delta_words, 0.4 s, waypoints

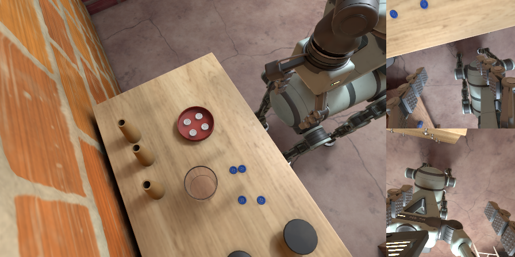R 144 297 591, 0 100 0, -40 0 92, 116. L 172 466 250, -3 100 -1, -41 0 91, 85. Camera 641, -9 91 40, 99 10 0

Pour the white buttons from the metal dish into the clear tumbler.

R right 0 tipaway 0 L left 90 down 30 away 30 tipnear 2 tipleft 5 close 66
